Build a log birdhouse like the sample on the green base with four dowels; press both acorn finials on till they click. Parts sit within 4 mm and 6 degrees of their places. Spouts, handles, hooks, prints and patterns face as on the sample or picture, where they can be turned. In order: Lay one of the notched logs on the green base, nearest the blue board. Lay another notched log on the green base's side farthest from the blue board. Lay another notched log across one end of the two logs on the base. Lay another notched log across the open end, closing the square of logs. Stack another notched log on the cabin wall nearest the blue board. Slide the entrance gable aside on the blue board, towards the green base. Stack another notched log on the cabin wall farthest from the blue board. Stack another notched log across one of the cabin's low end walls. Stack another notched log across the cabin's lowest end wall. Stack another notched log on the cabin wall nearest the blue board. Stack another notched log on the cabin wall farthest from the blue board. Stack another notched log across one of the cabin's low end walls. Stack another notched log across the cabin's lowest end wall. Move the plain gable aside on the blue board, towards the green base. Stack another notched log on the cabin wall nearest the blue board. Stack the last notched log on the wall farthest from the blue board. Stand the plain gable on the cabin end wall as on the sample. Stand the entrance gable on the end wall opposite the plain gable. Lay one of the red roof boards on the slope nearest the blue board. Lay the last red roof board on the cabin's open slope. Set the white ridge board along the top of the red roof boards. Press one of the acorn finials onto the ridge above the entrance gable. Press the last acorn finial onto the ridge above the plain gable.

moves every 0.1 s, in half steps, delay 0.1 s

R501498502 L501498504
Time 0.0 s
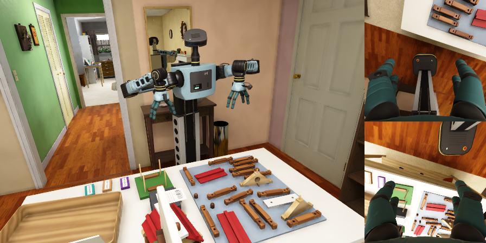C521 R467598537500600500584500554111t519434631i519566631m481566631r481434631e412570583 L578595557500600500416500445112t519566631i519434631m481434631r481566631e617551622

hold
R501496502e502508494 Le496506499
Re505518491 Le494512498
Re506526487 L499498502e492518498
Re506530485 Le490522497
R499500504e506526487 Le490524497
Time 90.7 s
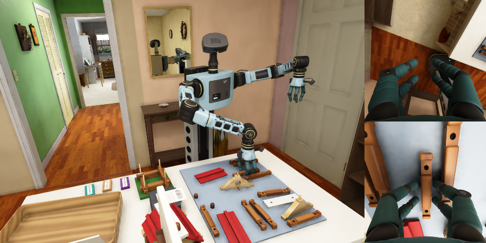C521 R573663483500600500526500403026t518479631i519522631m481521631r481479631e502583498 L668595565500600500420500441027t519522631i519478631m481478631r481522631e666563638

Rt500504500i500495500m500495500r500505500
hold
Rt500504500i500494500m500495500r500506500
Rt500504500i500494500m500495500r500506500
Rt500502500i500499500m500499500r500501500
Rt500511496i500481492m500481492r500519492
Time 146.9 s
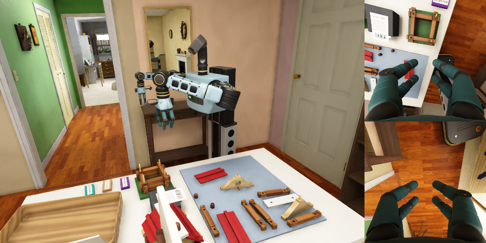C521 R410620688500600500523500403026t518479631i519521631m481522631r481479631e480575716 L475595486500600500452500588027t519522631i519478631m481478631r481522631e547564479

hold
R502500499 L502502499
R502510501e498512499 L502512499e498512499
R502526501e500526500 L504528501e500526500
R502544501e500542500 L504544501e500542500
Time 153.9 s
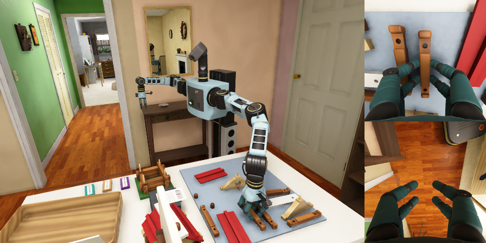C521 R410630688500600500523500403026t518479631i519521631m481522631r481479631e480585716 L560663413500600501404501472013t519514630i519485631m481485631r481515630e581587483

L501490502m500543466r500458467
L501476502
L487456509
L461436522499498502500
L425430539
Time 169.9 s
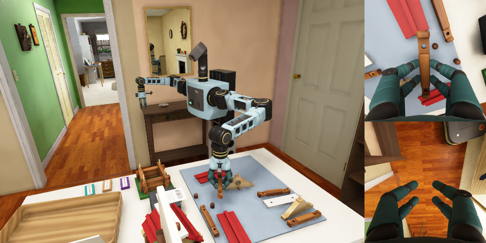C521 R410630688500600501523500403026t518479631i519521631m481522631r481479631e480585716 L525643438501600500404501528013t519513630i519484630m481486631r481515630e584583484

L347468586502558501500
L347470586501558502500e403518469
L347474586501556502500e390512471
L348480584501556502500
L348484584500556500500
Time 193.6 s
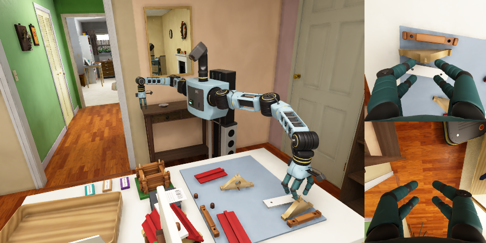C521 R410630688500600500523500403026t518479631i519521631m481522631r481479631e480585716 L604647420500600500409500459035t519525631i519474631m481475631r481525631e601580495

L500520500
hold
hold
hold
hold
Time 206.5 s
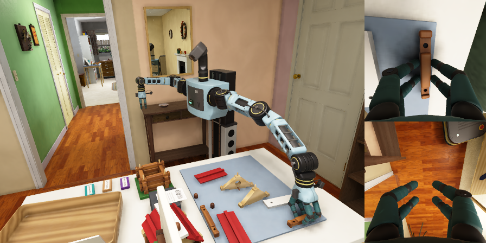C521 R410630688500600500523500403026t518479631i519521631m481522631r481479631e480585716 L606663405506598483530482406018t519516632i519483632m481483632r481517631e588587486

Lt500472482i500542470m500542470r500459471
Lt500470480i500545464m500545464r500457466
Lt500471482m500544465r500458468
hold
L499492502r500459469
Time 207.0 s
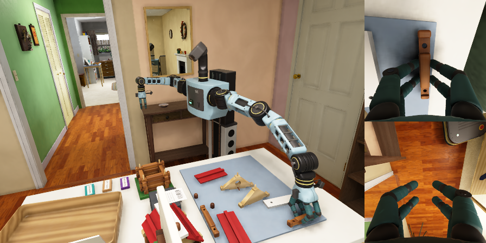C521 R410630688500600500523500403026t518479631i519521631m481522631r481479631e480585716 L606663405506598483530482406013t519513629i519484631m481484631r481514630e588587486

L497476503
L477456514502506501500
L444436528504516501500e562470540
L412420542504528499500
L386410553503536497500t500473484m500545464
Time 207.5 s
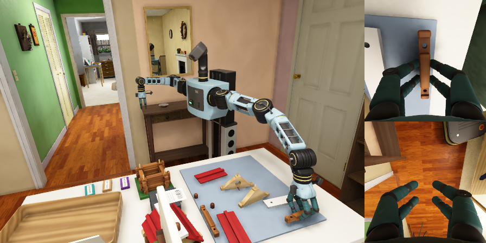C521 R410630688500600501523500403026t518479631i519521631m481522631r481479631e480585716 L601657408505599485526484405013t519513629i519484631m481485631r481514630e596582491

L369410561504540495500
L361414567505542495500
L354430569507544496500
L349450572509546496500e501494502
L344468575509548498500e492506492
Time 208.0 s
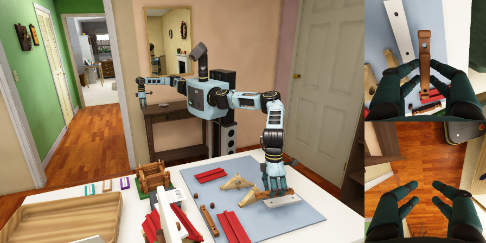C521 R410630688500600500523500403026t518479631i519521631m481522631r481479631e480585716 L575641420505599486498486401013t519513629i519484631m481485631r481514630e602576497

L342482576509548498500
L339490578509548498500
L339494578509550498500
L339496578509550498500
L339494578508550500500
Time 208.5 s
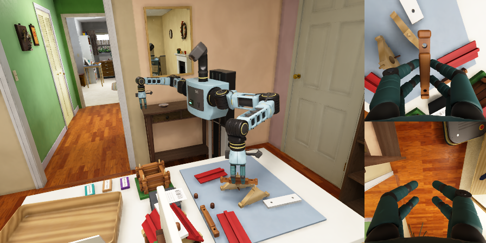C521 R410630688500600500523500403026t518479631i519521631m481522631r481479631e480585716 L540637436503599489463491408013t519513629i519484631m481485631r481514630e596578492

L339494580508550500500
L341494578508548500500
L341494578506548500500
L342494576506548500500
L341494578506548502500t499473485i500545463m500545463r500459470
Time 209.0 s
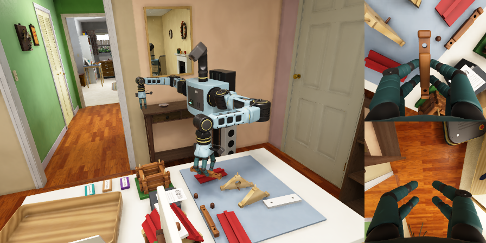C521 R410630688500600500523500403026t518479631i519521631m481522631r481479631e480585716 L511636450502600493436496423013t519513629i519484631m481485631r481514630e579585482

L342494576506550502500e376526470
L344496577505548504500
L346496575506548502500
L358498570503544503500
L375498561503540503500
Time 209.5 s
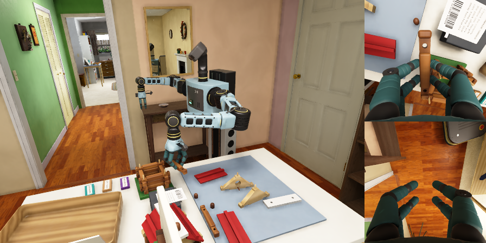C521 R410630688500600500523500403026t518479631i519521631m481522631r481479631e480585716 L476635467500600497413498451013t518514629i519484631m481485631r481514630e552589478

L402498547501530502500
L432498535501522502500
L459498522501514502500
hold
hold
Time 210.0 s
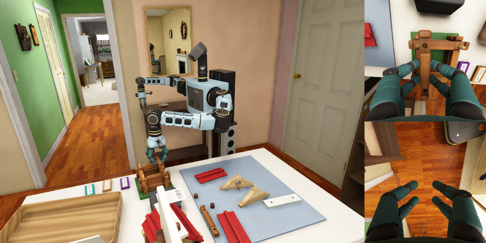C521 R409630688500600500523500403026t518479631i519521631m481522631r481479631e480585716 L462635474499600499407498465013t518514629i519484631m481485631r481514630e538590480

L500500500
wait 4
L504500499
hold
hold
L504498499t501473485m500545462
hold
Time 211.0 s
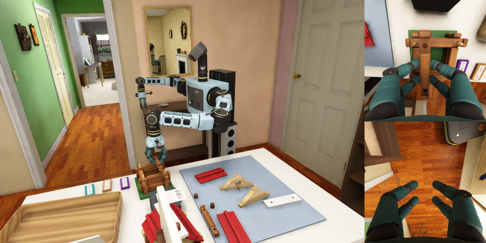C521 R410630688500600500523500403026t518479631i519521631m481522631r481479631e480585716 L462635474498600499406498465013t518514629i519484631m481485631r481514630e538591480

hold
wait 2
Lt499474486i500545462
hold
hold
L511504505
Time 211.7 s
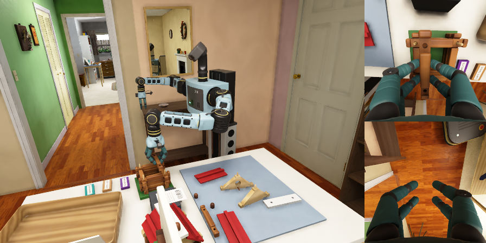C521 R410630688500600500523500403026t518479631i519521631m481522631r481479631e480585716 L462635474498600499406498465013t518514630i519485631m481485631r481514630e539591480

L521510508500502500500
L530516512
L530518512
L525520509500502500500
L513522506
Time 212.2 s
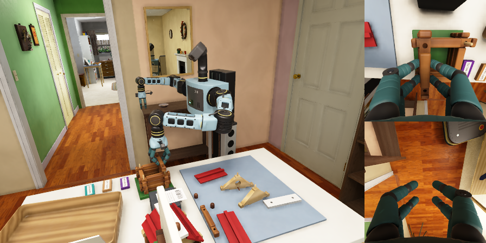C521 R410630688500600500523500403026t518479631i519521631m481522631r481479631e480585716 L466638476498600499406498466013t518514630i519485631m481485631r481514630e543591479

L508526502
L504532501
L504532501
L502528501
L502518501
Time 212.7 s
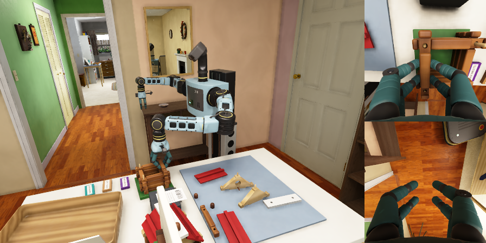C521 R410630688500600500523500403026t518479631i519521631m481522631r481479631e480585716 L467644476498600499406498467013t518514630i519485631m481485631r481514630e544593479

L502510501
hold
hold
Lt500480491i500537475m500538474r500467481
Lt500493497i500515494m500515494r500488495
Lt500501500i500499500m500499500r500501500
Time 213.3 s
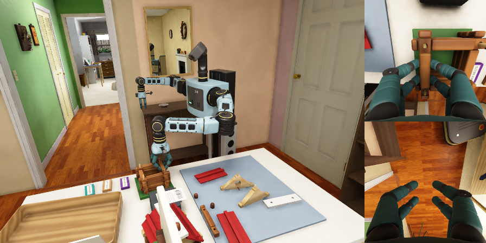C521 R410630688500600500523500403026t518479631i519521631m481522631r481479631e480585716 L467645476498600499406498467014t518514630i519484631m481485631r481514630e544594479

Lt500503500i500497500m500497500r500503500
Lt500503500i500497500m500497500r500503500
hold
hold
Lt500501500i500498500m500498500r500501500
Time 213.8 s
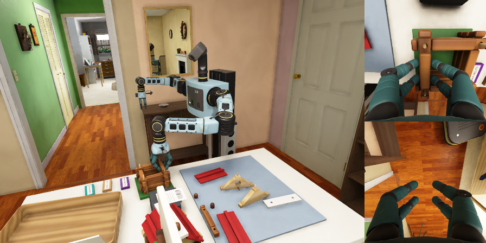C521 R410630688500600500523500403026t518479631i519521631m481522631r481479631e480585716 L467645476498600499406498467022t518518630i519480631m481481631r481518630e544594479

Lt500502501m500498500r500502501
Lt500502501r500502501
L502496501t500502501r500502501
L502484501r500502500
L505468497t500501500
L519448478t500501500r500501500
L536434454
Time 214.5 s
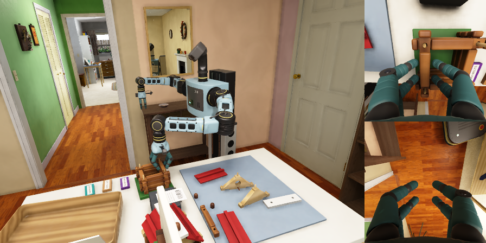C521 R410630688500600500523500403026t518479631i519521631m481522631r481479631e480585716 L467642476498600499406498467026t518521631i519479631m481479631r481521631e545592479

L559438421498502499500
L581450394
L594462379498504499500
L600468372498504499500
L601470370
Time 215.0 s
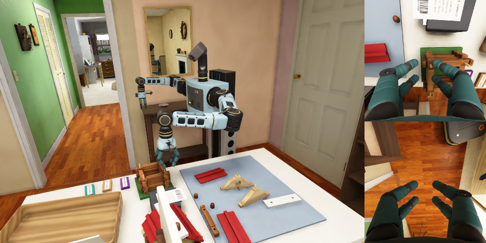C521 R410630688500600500523500403026t518479631i519521631m481522631r481479631e480585716 L480632458498600498405498468026t518521631i519479631m481479631r481521631e555588478

L601472370496504499500
L601472370
L601474370496504499500
L601478368
L601488370496504499500
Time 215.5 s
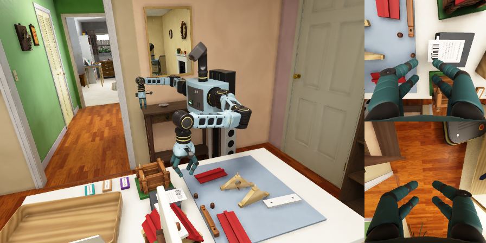C521 R410630688500600500523500403026t518479631i519521631m481522631r481479631e480585716 L499626432498600497404497470026t518521631i519479631m481479631r481521631e561586478

L594516379
L584548393494502498500
L561588422
L538616452
L519622476
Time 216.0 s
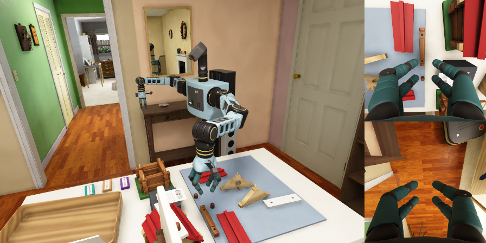C521 R410630688500600500523500403026t518479631i519521631m481522631r481479631e480585716 L515634410498600496404497472026t518521631i519479631m481479631r481521631e555587478

L508612492
L502584499
L502556501
L502530501
hold
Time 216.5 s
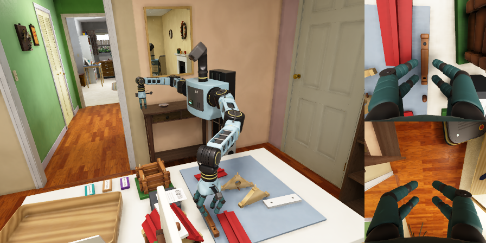C521 R410630688500600500523500403026t518479631i519521631m481522631r481479631e480585716 L517653408498600495404497472026t518521631i519479631m481479631r481521631e553593478

L501504502
hold
hold
hold
hold
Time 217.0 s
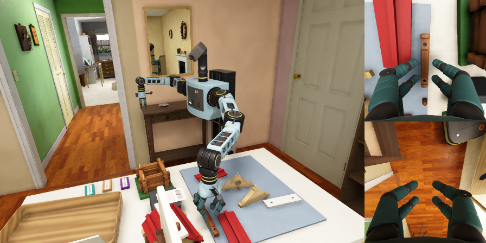C521 R410630688500600500523500403026t518479631i519521631m481522631r481479631e480585716 L517654408498600495404497472026t518521631i519479631m481479631r481521631e554593478

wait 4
L501498502
hold
hold
hold
L501512502501502498500
L501526504
L501538504502502499500
L501542504
L503538503
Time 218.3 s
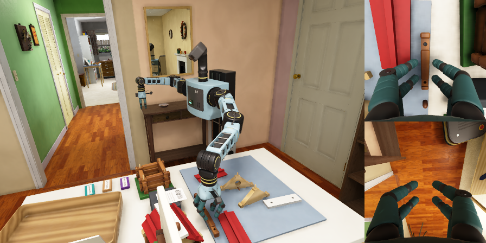C521 R410630688500600500523500403026t518479631i519521631m481522631r481479631e480585716 L517659409499600496404498473026t518521631i519479631m481479631r481521631e552595478

L504532501
L502520501
hold
hold
hold
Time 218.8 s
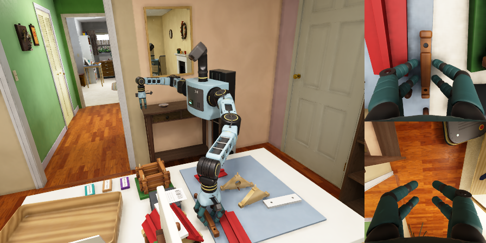C521 R410630688500600500523500403026t518479631i519521631m481522631r481479631e480585716 L517663408499600496404498473026t518521631i519479631m481479631r481521631e550596479

hold
Lt500495500i500505500m500506500r500495500
hold
Lt500495500i500505500r500495500
Lt500495500i500505500m500506500r500495500
Lt500494498i500509497m500510497r500491497
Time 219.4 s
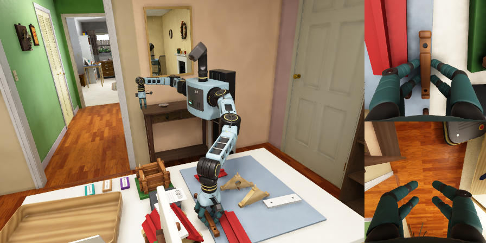C521 R410630688500600500523500403026t518479631i519521631m481522631r481479631e480585716 L517663408499600496404498473018t518517631i519483632m481483632r481517631e550596479

Lt500482491i500528485m500528485r500473486
Lt500472483i500542470m500541470r500459471
Lt500470481i500545465m500544464r500456466
Lt500471482i500544466m500544465r500457467
hold
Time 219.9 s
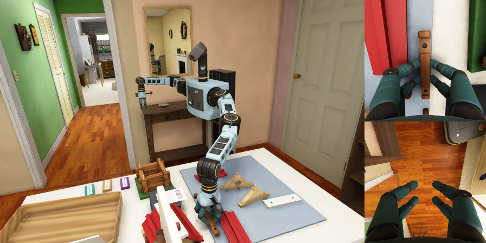C521 R410630688500600500523500403026t518479631i519521631m481522631r481479631e480585716 L517663408499600496404498473013t518514630i519485631m481486631r481515630e550596479

L501490502
L501476502
L501446502
L501410502
L501376502
L503350503
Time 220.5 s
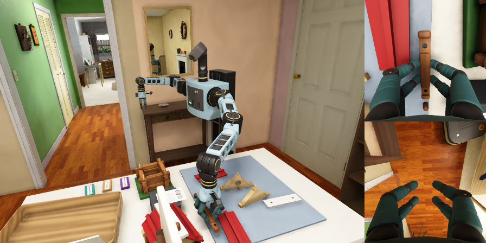C521 R410630688500600500523500403026t518479631i519521631m481522631r481479631e480585716 L517654408499600496404498473013t518514630i519485631m481486631r481515630e554592478

L493342509
L479346523
L452368545501498498500
Re498500501 L422400572501496498500e496470501
L400426592
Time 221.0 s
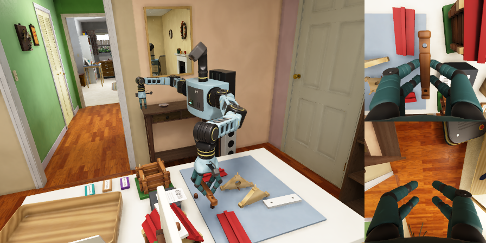C521 R410630688500600500523500403026t518479631i519521631m481522631r481479631e480585716 L512625412499600496404498473013t518514630i519485631m481486631r481515630e554583478

L386444605
L380464610502496501500
L378488611502496501500
L378516611502496501500
L380538610502496499500
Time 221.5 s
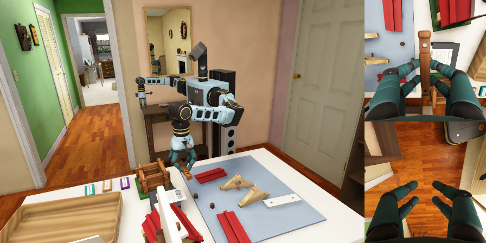C521 R410630688500600500523500403026t518479631i519521631m481522631r481479631e480585716 L490616433500600495405499470013t518514630i519485631m481486631r481515630e549583478

L380552610
L381560608502496501500
L383560607502496501500t500472483i500544465m500544464
L386560603502496501500
L395554595
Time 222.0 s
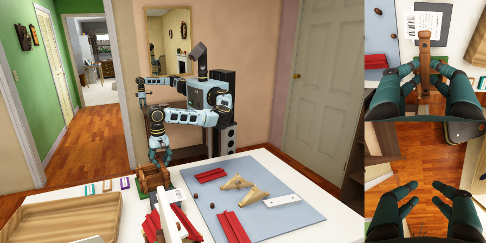C521 R410630688500600500523500403026t518479631i519521631m481522631r481479631e480585716 L463628456501600496406500467013t518514630i519485631m481486631r481515630e534587481

L410548583
L430536566499498502500
L452526547
L472514527
L488508513
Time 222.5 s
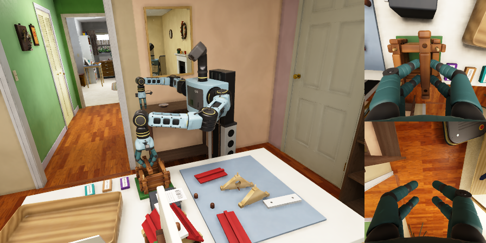C521 R409630688500600500523500403026t518479631i519521631m481522631r481479631e480585716 L449635468501600496406500466013t518514630i519485631m481486631r481515630e523590486

L496502505502498501500
hold
hold
hold
hold
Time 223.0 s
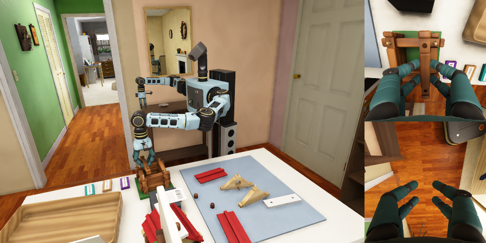C521 R410630688500600500523500403026t518479631i519521631m481522631r481479631e480585716 L448636469501600497406500465013t518514630i519485631m481486631r481515630e522590486

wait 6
L504500499t500472484
hold
hold
hold
L493502494500502500500
L482506491500504500500
L474510489
L472512490499504502500
L481516493
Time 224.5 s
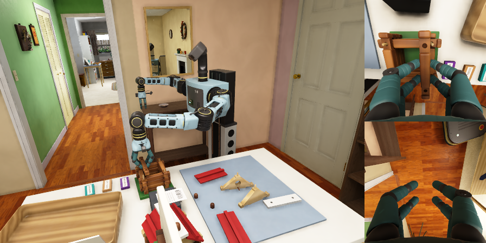C521 R410630688500600500523500403026t518479631i519521631m481522631r481479631e480585716 L445637468502600497406500467013t518514630i519485631m481486631r481515630e518590489

L491520493
L499526498498502499500
L502530499
L502530501
L502528499
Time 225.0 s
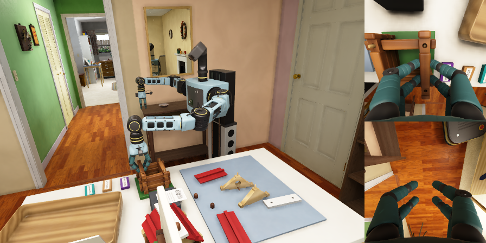C521 R410630688500600500523500403026t518479631i519521631m481522631r481479631e480585716 L443642467501600496405500468013t518514630i519485631m481486631r481515630e516592490

L502518499
hold
hold
hold
Lt500485493i500526486m500526485r500475487
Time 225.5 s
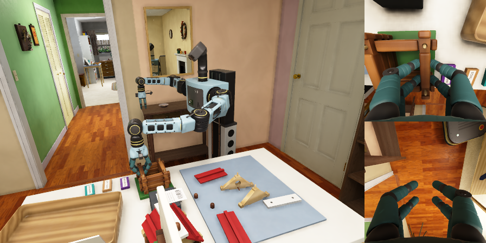C521 R410630688500600500523500403026t518479631i519521631m481522631r481479631e480585716 L443645467501600496405500468013t518514630i519485631m481486631r481515630e516592490

Lt500501500i500501500m500499500r500499500
Lt500502500i500498500m500498500r500502500
Lt500504500i500496500m500496500r500504500
Lt500505500i500494500m500493500r500505500
Lt500506501i500494500m500493500r500506500
Lt500504501i500496500m500496500r500504500
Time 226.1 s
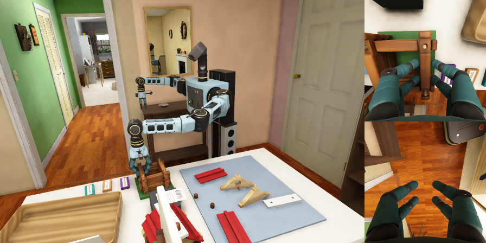C521 R409630688500600500523500403026t518479631i519521631m481522631r481479631e480585716 L443645467501600496405500468024t518520630i519480631m481480631r481520631e516593490

L504500501r500502500
hold
hold
L502490499
L502476499
L520458495502492501500
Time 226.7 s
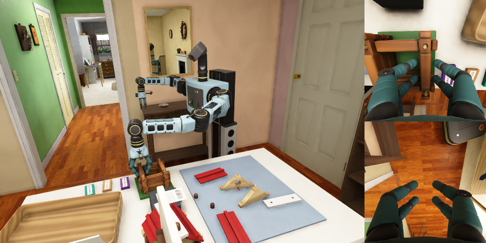C521 R409630688500600500523500403026t518479631i519521631m481522631r481479631e480585716 L443644467501600496405500468030t518523631i519477631m481477631r481523631e516592490

L553446488502480501500
L594450476502466501500
L630468466502452501500
L654486460502444501500
L668496457502438501500
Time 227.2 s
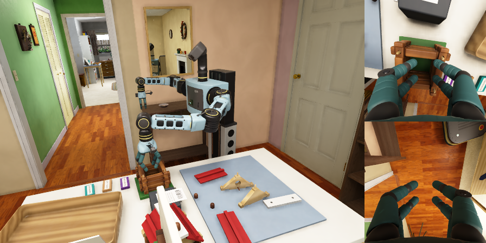C521 R410630688500600500523500403026t518479631i519521631m481522631r481479631e480585716 L460636462501600497415499447030t518523631i519477631m481477631r481523631e534591481

L671500458502436501500
L673502459502436499500
L673504459502436499500
L671506458502434499500
L671506458502434499500
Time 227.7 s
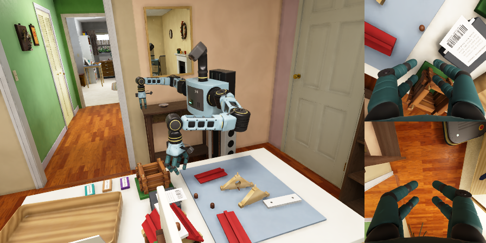C521 R410630688500600500523500403026t518479631i519521631m481522631r481479631e480585716 L494637454501600498446499416030t518523631i519477631m481477631r481523631e566589479

L671508458502436501500
L671508458502436501500
L671508458502436501500e612456554
L671508458502436501500e598460558
L669508458502436501500e585468559
